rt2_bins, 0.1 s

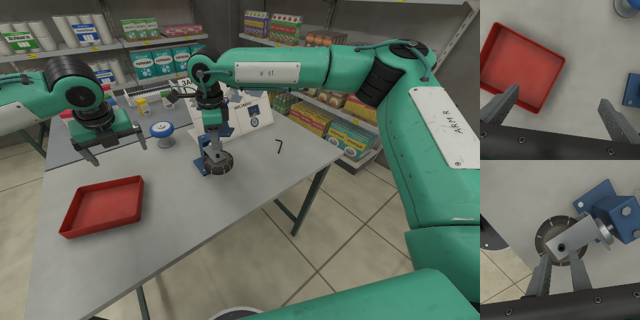R 575 -27 1041, -1 1 -100, 100 -2 -1, 25. L 567 231 1051, 24 11 -97, 39 -92 -1, 110. Base. Camera 136 -15 1376, 71 -15 -69, -20 -98 0

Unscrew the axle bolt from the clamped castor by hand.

0 128 128 120 128 128 128 198 128 128 128 128 128 128 0 128 128 128
